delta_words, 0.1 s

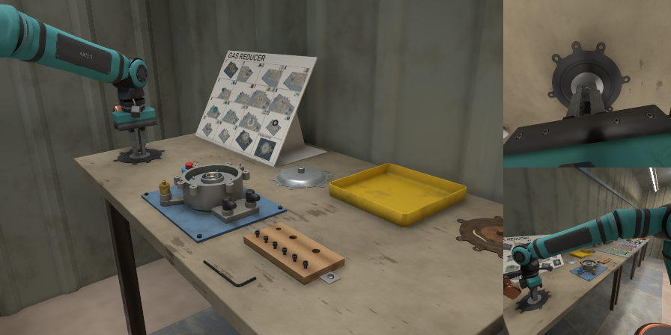R -344 367 1207, 0 100 0, -84 0 -54, 11. Base. Camera 383, -2 34 94, 100 5 0

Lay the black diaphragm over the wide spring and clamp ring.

R right 2 up 4 near 3 tipaway 0 close 1 B500500500
